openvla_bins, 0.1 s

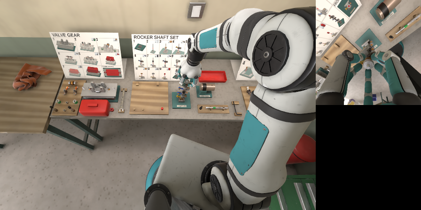R 155 -128 794, -1 44 90, -12 89 -43, 34, tips 0 -25 147, 24 -8 146, 15 20 146, -15 20 147, -24 -8 146. Base. Camera 1705, 0 -44 -90

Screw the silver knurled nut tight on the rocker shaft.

128 128 128 127 128 127 52 128 130 128 126 129 128 127 127 128 129 127 128 129 128 128 128 128 128
